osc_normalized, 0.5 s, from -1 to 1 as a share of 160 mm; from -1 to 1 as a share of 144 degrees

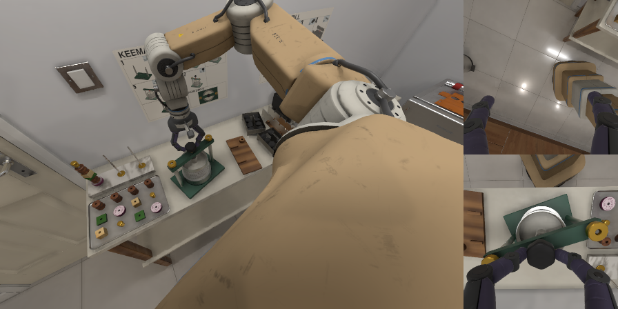R 405 -310 203, 0 0 -100, 50 87 0, 34, tips 0 -25 145, 0 26 146. L 345 418 345, 0 0 -100, 0 -100 0, 126, tips 0 75 146, 0 -74 147. Base. Head -56 52. Camera 56 -62 660, 34 -51 -79, -83 -56 0

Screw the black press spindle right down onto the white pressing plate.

[-0.003, 0.001, -0.005, 0.001, 0.000, -0.412, 0.69, 0.000, 0.000, 0.000, 0.000, 0.000, 0.000, 0.003, 0.004, -0.002, 0.000, 0.000, 0.000, -1.00, 0.000, 0.000, 0.000, 0.000, 0.000, 0.000, 0.000, 0.000, 0.000, 0.000, 0.000]
